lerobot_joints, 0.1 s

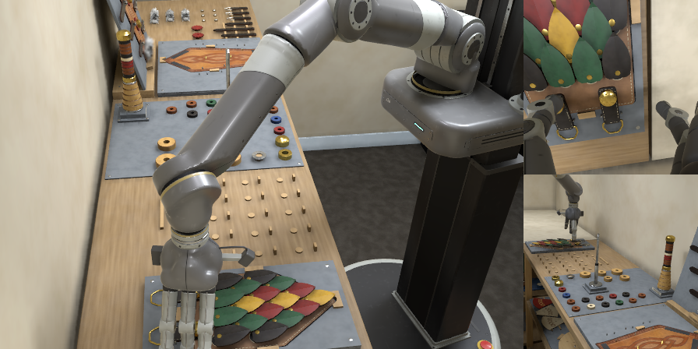R joints -17 62 11 61 -27 65 -56, 721 286 65, 2 5 -100, 41 91 5, 134, tips 0 -81 176, 30 122 160, 0 77 178, -30 121 160. Torso joints 829. Base. Camera 864 953 861, -30 -75 -59, -93 36 2
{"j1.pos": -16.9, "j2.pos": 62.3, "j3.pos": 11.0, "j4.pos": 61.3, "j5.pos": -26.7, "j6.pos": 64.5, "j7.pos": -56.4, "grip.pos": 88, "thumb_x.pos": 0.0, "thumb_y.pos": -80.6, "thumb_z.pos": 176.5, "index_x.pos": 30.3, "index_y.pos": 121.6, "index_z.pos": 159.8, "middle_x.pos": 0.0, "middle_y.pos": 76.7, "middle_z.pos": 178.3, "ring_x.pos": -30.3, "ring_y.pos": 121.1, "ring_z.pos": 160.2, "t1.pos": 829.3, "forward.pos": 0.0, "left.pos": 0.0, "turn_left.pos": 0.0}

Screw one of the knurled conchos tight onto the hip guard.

{"j1.pos": -15.9, "j2.pos": 62.6, "j3.pos": 12.8, "j4.pos": 61.0, "j5.pos": -28.5, "j6.pos": 65.3, "j7.pos": -64.8, "grip.pos": 77, "thumb_x.pos": 0.0, "thumb_y.pos": -73.1, "thumb_z.pos": 176.4, "index_x.pos": 30.3, "index_y.pos": 124.9, "index_z.pos": 156.7, "middle_x.pos": 0.0, "middle_y.pos": 65.0, "middle_z.pos": 178.3, "ring_x.pos": -30.3, "ring_y.pos": 124.9, "ring_z.pos": 156.5, "t1.pos": 829.3, "forward.pos": 0.0, "left.pos": 0.0, "turn_left.pos": 0.0}
